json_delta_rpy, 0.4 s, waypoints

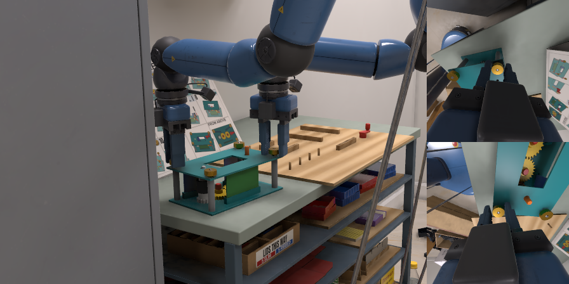R 378 -92 94, 0 0 -100, 100 4 0, 31. L 534 72 96, 0 0 -100, 79 -62 0, 31. Base. Camera -204 1116 451, 51 -83 -24, -86 -51 -4

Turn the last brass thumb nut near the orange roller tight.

{"right": {"position": {"x": 0.5, "y": -0.1, "z": 0.5}, "rotation": {"roll": 0.1, "pitch": 0.0, "yaw": 48.0}}, "left": {"position": {"x": 0.2, "y": 0.0, "z": 0.4}, "rotation": {"roll": 0.1, "pitch": 0.0, "yaw": 48.0}}, "base": {"forward": -0.1, "left": 0.0, "turn_left": 0.0}}
